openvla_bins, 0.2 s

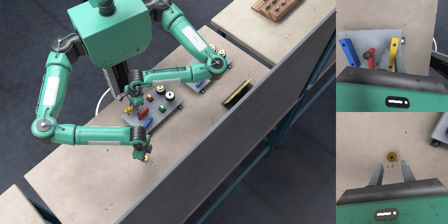R -110 201 1605, 7 48 88, 29 -85 44, 43. L -179 -22 1713, -17 59 79, -54 -73 43, 13. Camera 2420, -6 -48 -88

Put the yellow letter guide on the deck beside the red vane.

128 128 128 128 128 128 99 128 130 132 128 128 128 0
